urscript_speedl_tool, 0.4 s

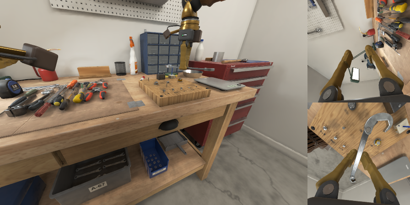R 128 53 455, 0 100 0, 53 0 85, 12. L -268 -13 196, -52 0 85, 0 100 0, 36. Camera 171, 0 44 90, 100 -1 0

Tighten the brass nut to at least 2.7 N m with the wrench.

speedl(in_tool([-0.052, 0.097, 0.071, 0.01, -0.02, -0.58]), a=5) # right
rq_move(255) # right
speedl(in_tool([0.000, 0.000, 0.000, 0.00, 0.00, 0.00]), a=5) # left
rq_move(163) # left
